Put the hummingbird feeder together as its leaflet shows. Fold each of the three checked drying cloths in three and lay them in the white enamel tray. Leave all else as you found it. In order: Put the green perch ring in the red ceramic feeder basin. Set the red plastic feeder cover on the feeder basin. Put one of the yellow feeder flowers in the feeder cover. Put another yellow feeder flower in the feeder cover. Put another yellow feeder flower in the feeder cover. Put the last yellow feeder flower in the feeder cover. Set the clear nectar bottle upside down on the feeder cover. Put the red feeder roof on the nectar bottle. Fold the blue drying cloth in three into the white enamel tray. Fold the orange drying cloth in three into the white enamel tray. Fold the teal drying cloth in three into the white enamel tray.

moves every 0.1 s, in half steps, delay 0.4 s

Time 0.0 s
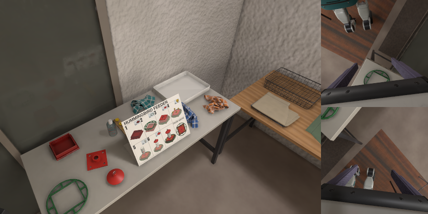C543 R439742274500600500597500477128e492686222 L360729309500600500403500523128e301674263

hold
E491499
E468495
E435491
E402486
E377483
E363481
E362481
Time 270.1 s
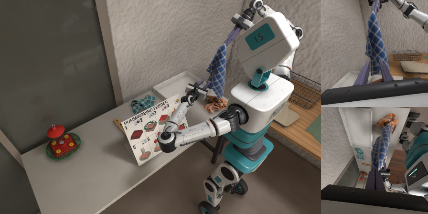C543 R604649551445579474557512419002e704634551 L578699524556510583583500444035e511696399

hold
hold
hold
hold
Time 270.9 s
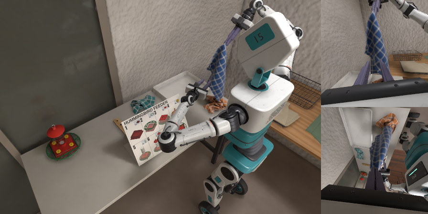C543 R604649551445579474557512419002e704634551 L578699524556510583583500444035e511696399

hold
L501498508504500501495
L503494518507500504500
R500500500 L502490528510498503500
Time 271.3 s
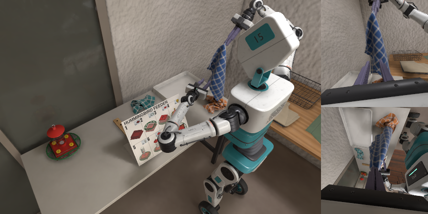C543 R604649551445579474557512419002e704634551 L578699524556510583583500444035e511696399

L501486535513498506500
L502486538515498507500
L500488537515496504500
L500488537515496504500
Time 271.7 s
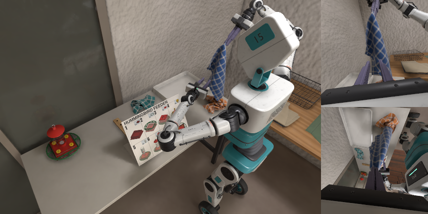C543 R604649551445579474557512419002e704634551 L579698526555507583583503444030e510696401

L500486537513498506500
L503488537513498506500
L507492535510498503500
L513494534
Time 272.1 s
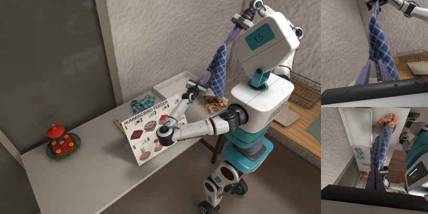C543 R604649551445579474557512419002e704634551 L579695534553500585584513447030e509697409

L517496533
L518498534
L517500533
L515500526
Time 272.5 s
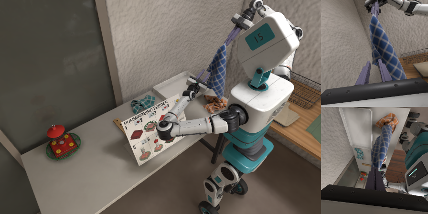C543 R604649551445579474557512419002e704634551 L581693542553495585584520449030e509697418

L510500519
L505500510
hold
hold
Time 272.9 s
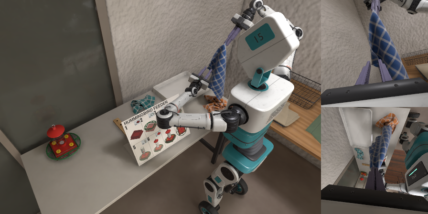C543 R604649551445579474557512419002e704634551 L585693550553495585584520449030e508688429

hold
hold
hold
hold
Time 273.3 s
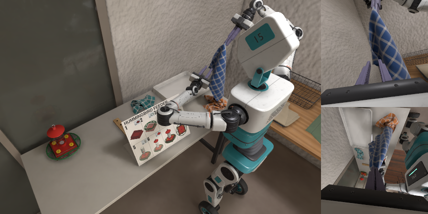C543 R604649551445579474557512419002e704634551 L586693551552495585584520449030e508686432

hold
hold
hold
hold
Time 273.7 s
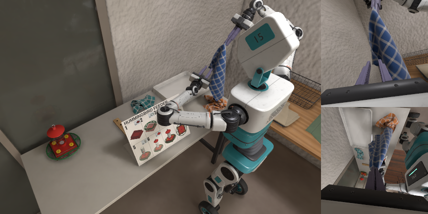C543 R604649551445579474557512419002e704634551 L586693551552495585584520449030e508686432

hold
hold
hold
hold
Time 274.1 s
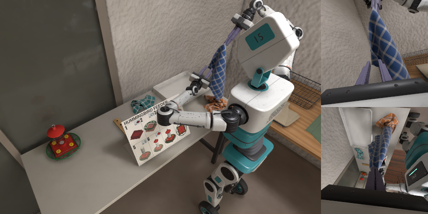C543 R604649551445579474557512419002e704634551 L586693551552495585584520449030e508686432

hold
hold
hold
L499500492502500501530
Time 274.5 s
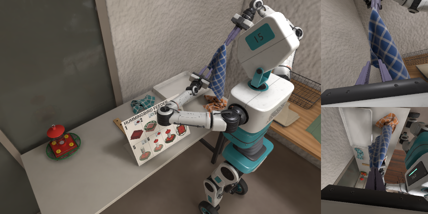C543 R604649551445579474557512419002e704634551 L586693551552495585584520449030e508686432

L497500485
L494500482500500500500
L493500484
L495500490
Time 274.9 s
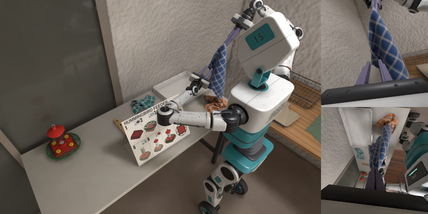C543 R604649551445579474557512419002e704634551 L586693551552495585584520449030e508686432

hold
hold
hold
hold
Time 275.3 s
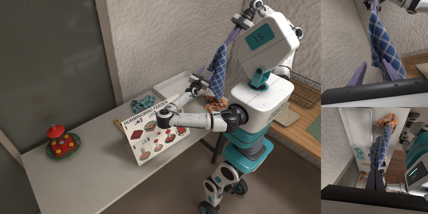C543 R604649551445579474557512419002e704634551 L584693548552495585584520449060e508687428

hold
hold
hold
hold
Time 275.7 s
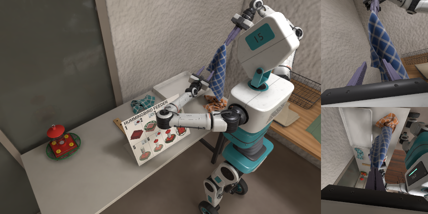C543 R604649551445579474557512419002e704634551 L584693548552495585584520449060e508688428

hold
hold
hold
hold
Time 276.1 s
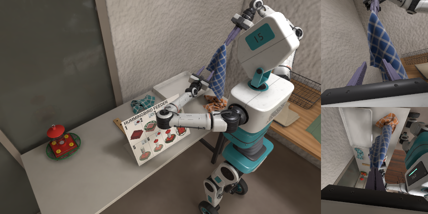C543 R604649551445579474557512419002e704634551 L584693548552495585584520449060e508688428

hold
hold
hold
hold
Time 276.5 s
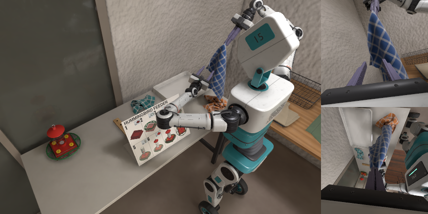C543 R604649551445579474557512419002e704634551 L584693548552495585584520449060e508688428

hold
hold
hold
hold
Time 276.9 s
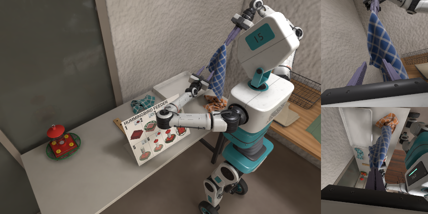C543 R604649551445579474557512419002e704634551 L584693548552495585584520449060e508688428

hold
hold
hold
hold
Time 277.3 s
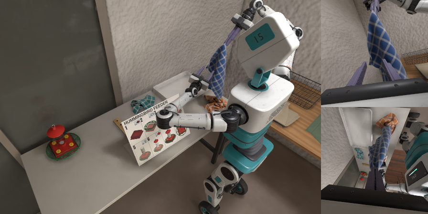C543 R604649551445579474557512419002e704634551 L584693548552495585584520449060e508688428

hold
hold
hold
hold
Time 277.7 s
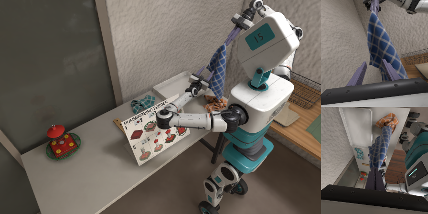C543 R604649551445579474557512419002e704634551 L584693548552495585584520449060e508688428

hold
hold
hold
hold
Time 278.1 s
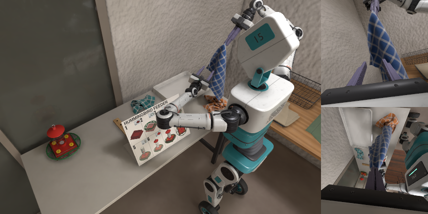C543 R604649551445579474557512419002e704634551 L584693548552495585584520449060e508688428

L502500510500500500488
L506498518
L506498521
L506498521
L504500517
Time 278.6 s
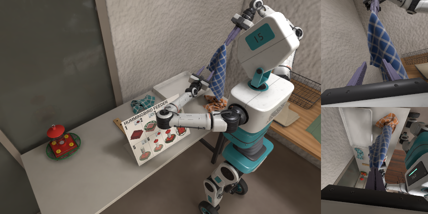C543 R604649551445579474557512419002e704634551 L584693548552495585584520449060e508688428

L504500511
hold
hold
hold
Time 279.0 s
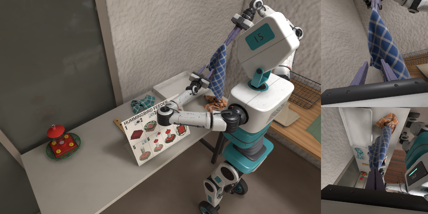C543 R604649551445579474557512419002e704634551 L586692552553495585584520449048e508687432

hold
hold
hold
hold
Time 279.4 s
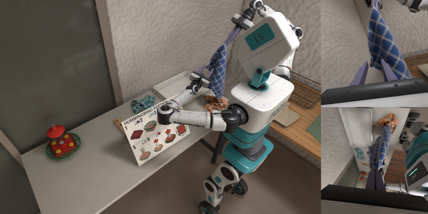C543 R604649551445579474557512419002e704634551 L586692553553495585584520449048e509686434

hold
L499500502
hold
hold
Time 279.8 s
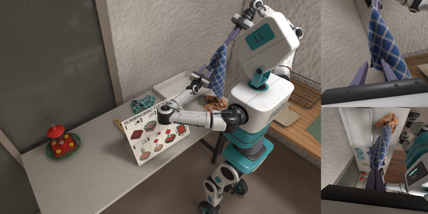C543 R604649551445579474557512419002e704634551 L586692553552495585584520449048e509686434

hold
hold
hold
hold
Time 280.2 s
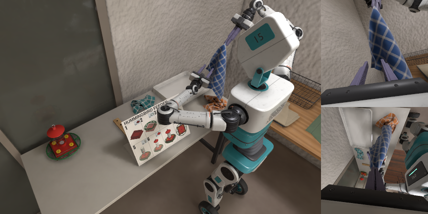C543 R604649551445579474557512419002e704634551 L586692553552495585584520449048e509686434

hold
hold
L500500500500500500460
L500500500500500500460
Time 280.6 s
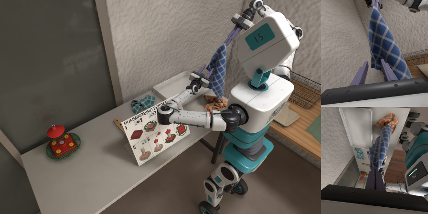C543 R604649551445579474557512419002e704634551 L586692553552495585584520449048e509686434

L500500500500500500460
hold
L500500500500500500463
hold
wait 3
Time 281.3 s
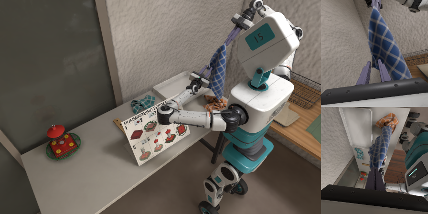C543 R604649551445579474557512419002e704634551 L586692553552495585584520449016e509687434

hold
hold
hold
hold
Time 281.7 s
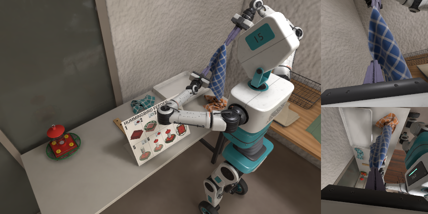C543 R604649551445579474557512419002e704634551 L586692553552495585584520449002e509687434

hold
hold
hold
R499502507504502501500 L497498500495500503500
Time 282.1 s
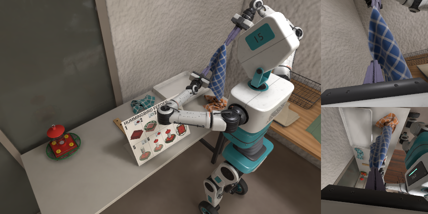C543 R604649551445579474557512419002e704634551 L586692553552495585584520449002e509687434

R498504514507502501500 L494494500490500505500
R499504517507500501500 L490490502485502508500
R499506520507500501500 L487488502481502510500
R499506523510502501500 L485486503477502512500
R498508527511502499500 L485486503476502513500
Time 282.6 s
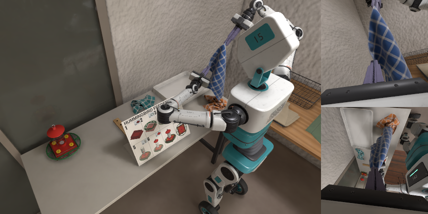C543 R604649552445580476556514418002e704634551 L586692553553498585584520449002e509685434

R498508530513500500500e496506507 L485486503476502513500
R498508530513500500500e497510510 L483486504477500512500
R498508530513502500500 L485486503478500513500
R498508530513502500500 L484486500478502513500
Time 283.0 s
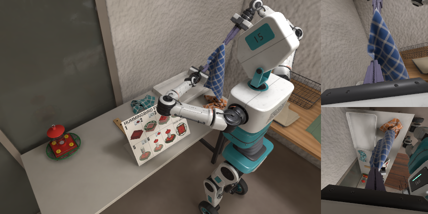C543 R604651557444581481556519419002e704635552 L583689554553514583581519445002e509669433

R498508530513502500500 L482486500477502512500
R498508530513502500500 L483486501477502512500
R498508530513502500500 L483486501477502515500
R498508530513500500500 L484484500477502515500
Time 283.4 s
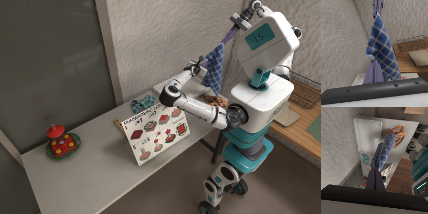C543 R604653563444582489555527421002e703636553 L580686554552533579579517441002e513654433

R497510529513500500500 L484484500477500512500
R495512527511502499500 L484486500478500513500
R495514525510502501500 L485486503486500517500
R495514522510502501500 L485488506492500522500
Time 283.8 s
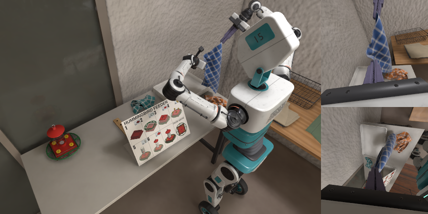C543 R603654570444583497555534423002e703636553 L576683554549551570576514437002e517646435

R495516522510500501500 L485488508495500525500
R495518522508500499500 L485488508496498526500
R492518522507500501500 L485490508498498527500
R493518520509502502500 L487488510499500526500
